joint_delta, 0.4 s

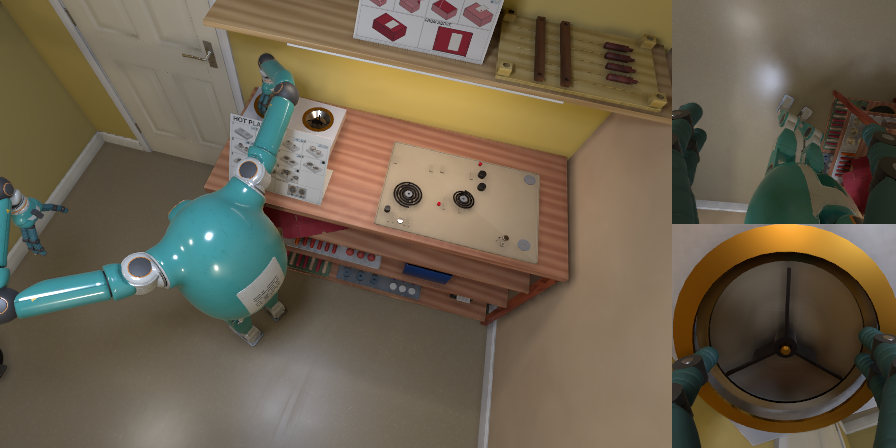R joints 101 95 -123 61 -57 70 67, 391 -676 955, 1 -1 -100, 4 100 -1, 116, tips 0 -64 146, 12 69 147, -12 68 146. L joints 113 92 -70 109 -60 109 -14, 358 320 1198, 0 0 -100, 47 -88 0, 126, tips 0 75 145, 12 -74 147, -12 -74 147. Torso joints 480. Base. Camera -648 202 2313, 27 -38 -89, -77 -63 3

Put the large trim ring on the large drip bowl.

R489486498491500502503510t500471487i500516493m500527487 L500500500500500500500500 B500500500
